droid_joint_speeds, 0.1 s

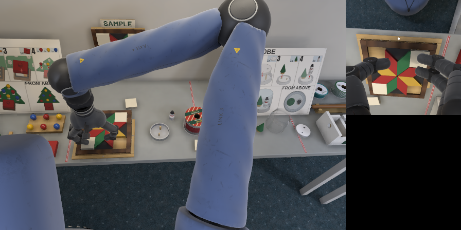R joints 118 2 -100 123 -69 19 104, 473 168 67, 2 -3 -100, -30 95 -4, 52, tips 0 -38 162, 15 36 163, -15 36 163. Torso joints 505. Base. Camera 78 -155 859, 59 8 -80, 23 -97 7

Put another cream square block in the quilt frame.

[0.02, 0.46, -0.07, 0.26, -0.06, -0.01, -0.22, 0.66, 0.000, 0.000, 0.000, 0.000, 0.000, 0.000, 0.000, 0.000, 0.000, 0.003, 0.000, 0.000, 0.00]
